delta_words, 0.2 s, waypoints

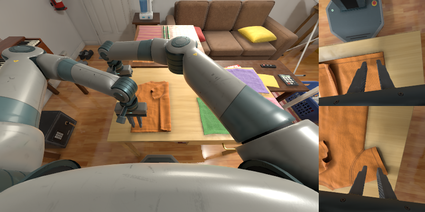R -200 535 473, 12 99 0, -99 12 0, 28. L -119 538 221, 0 100 -9, -100 0 1, 28. Base. Head 0 57. Camera 1338, 0 84 54, 100 0 0

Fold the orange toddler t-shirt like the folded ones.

R left 11 down 9 near 1 tipleft 3 L left 11 down 8 near 2 tipaway 0 B500500500 E500499
